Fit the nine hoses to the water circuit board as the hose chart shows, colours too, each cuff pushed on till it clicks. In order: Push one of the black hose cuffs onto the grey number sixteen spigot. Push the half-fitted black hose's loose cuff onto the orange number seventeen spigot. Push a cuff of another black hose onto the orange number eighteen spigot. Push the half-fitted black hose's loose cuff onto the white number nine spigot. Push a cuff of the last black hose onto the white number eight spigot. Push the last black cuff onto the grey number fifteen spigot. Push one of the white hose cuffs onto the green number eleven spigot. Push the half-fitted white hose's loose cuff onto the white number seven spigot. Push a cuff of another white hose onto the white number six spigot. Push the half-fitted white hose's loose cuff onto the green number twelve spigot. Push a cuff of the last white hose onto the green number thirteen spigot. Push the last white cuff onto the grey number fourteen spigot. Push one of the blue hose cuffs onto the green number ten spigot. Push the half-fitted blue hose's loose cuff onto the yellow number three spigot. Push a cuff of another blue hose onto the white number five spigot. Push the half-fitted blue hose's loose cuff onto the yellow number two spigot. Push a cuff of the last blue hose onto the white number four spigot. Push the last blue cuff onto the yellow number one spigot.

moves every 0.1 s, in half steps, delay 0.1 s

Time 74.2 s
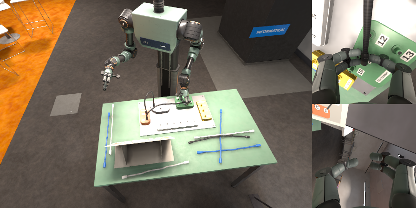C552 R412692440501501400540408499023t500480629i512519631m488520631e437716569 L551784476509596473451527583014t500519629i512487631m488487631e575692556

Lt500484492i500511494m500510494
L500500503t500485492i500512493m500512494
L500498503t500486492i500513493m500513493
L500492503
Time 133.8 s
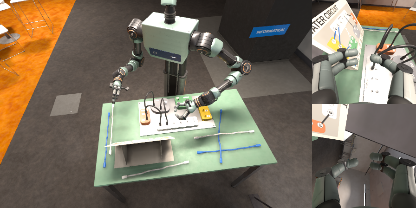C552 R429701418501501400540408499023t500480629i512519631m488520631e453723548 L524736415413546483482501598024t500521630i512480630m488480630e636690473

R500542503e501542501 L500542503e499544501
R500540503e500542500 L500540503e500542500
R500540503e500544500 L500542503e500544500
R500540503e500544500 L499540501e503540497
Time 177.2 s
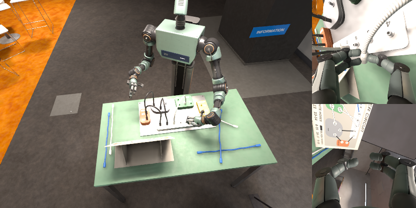C552 R449726451501501400540408499023t500480629i512519631m488520631e474751581 L553776422447576537579560487011t500515629i512487630m488487631e614739474

L480488506525476488500
L479488505526476489500
L480490506528476488500t500490495m500511493
L480492506529474489500
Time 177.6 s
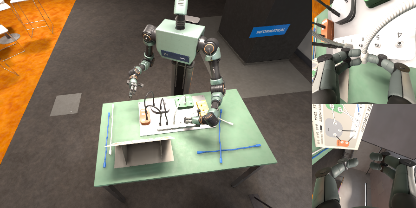C552 R449726451501501400540408499023t500480629i512519631m488520631e474751581 L549774423447574542584553512011t500515629i512487630m488487631e609740473

L479494508529476492500
L481496509528476493500
L481496512531476493500
L481496512531476496500
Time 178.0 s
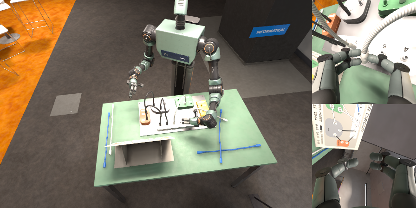C552 R449726451501501400540408499023t500480629i512519631m488520631e474751581 L545773425444568547583542537010t500515630i512487630m488488631e606740472

L483496512531478496500
L485496511531478496500
L486496512532478497500
L488496513531478499500
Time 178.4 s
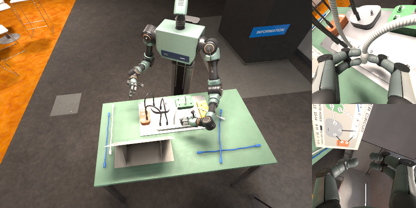C552 R449726451501501400540408499023t500480629i512519631m488520631e474751581 L541772427438559552576529558010t500515630i512487630m488488631e604740472

L488498513533478500500
L491496510531480499500
L492496509530482500500
L495496509527484500500
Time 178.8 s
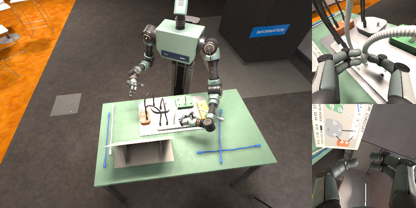C552 R449726451501501400540408499023t500480629i512519631m488520631e474751581 L539771429431547555567514573010t500515630i512487630m488488631e604741473

L496498507521488501500
L497498506514492499500
hold
L500498503503498500500
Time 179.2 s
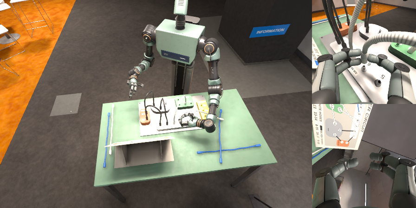C552 R449726451501501400540408499023t500480629i512519631m488520631e474751581 L538771430426539555561503579010t500515630i512487630m488488631e605741474

hold
hold
hold
hold
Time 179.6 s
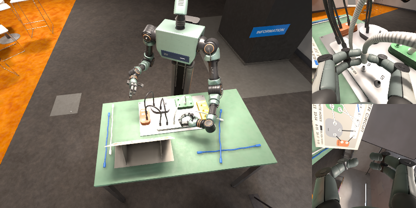C552 R449726451501501400540408499023t500480629i512519631m488520631e474751581 L538771430426539555560503580010t500515630i512487630m488488631e605742474

hold
hold
hold
hold
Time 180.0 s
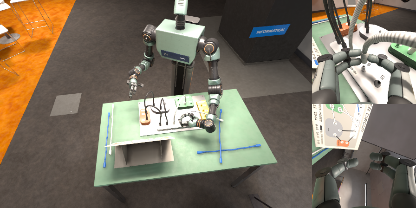C552 R449726451501501400540408499023t500480629i512519631m488520631e474751581 L538771430426539555560503580010t500515630i512487630m488488631e605742474

hold
hold
hold
hold
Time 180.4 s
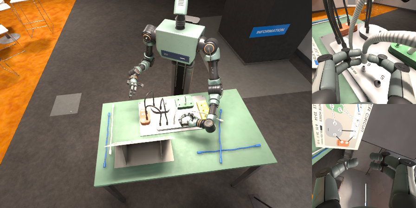C552 R449726451501501400540408499023t500480629i512519631m488520631e474751581 L538771430426539555560503580010t500515630i512487630m488488631e605742474

hold
hold
L499510501499500499500
L499524501498500496500
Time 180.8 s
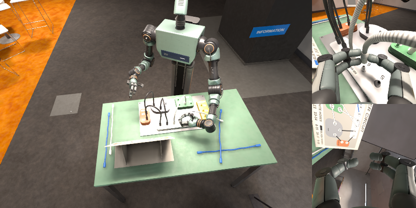C552 R449726451501501400540408499023t500480629i512519631m488520631e474751581 L538771430426539555560503580010t500515630i512487630m488488631e605742474

L499526501
L500522503
L500518503499498499500
L500516503
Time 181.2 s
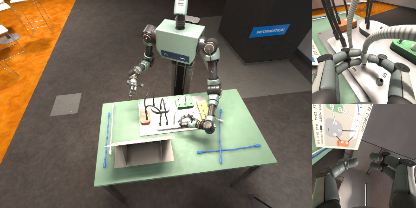C552 R449726451501501400540408499023t500480629i512519631m488520631e474751581 L538776430427540555560502580010t500515630i512487630m488488631e603742474

L501514501499500499500
L501512501
L500512500
L500514503t500491496m500512492
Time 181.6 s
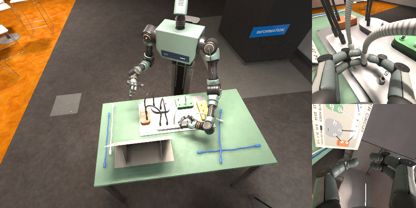C552 R449726451501501400540408499023t500480629i512519631m488520631e474751581 L538780430427541554560502580010t500515630i512487630m488488631e602742474

L500518503
L500524503t500489494i500509495m500513491
L500524503t500487493i500510494m500514491
L500526503t500486492i500511494m500514490
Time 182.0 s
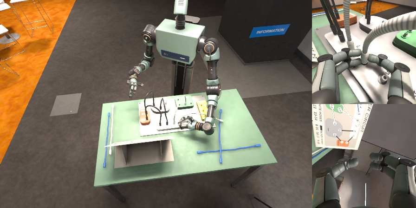C552 R449726451501501400540408499023t500480629i512519631m488520631e474750581 L538782430427541554560503580011t500515630i512487630m488488630e601742473

L500520503
Lt500485490m500513493
L501510501
L501504501
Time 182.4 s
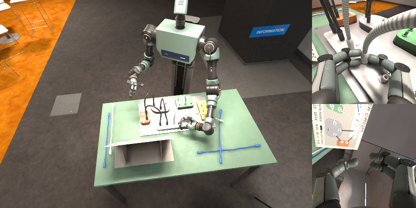C552 R449726452501501400540408500023t500480629i512519631m488520631e474750581 L537783430427541554560503580011t500516629i512488629m488488630e600742473

L501498501
L501494501
hold
hold
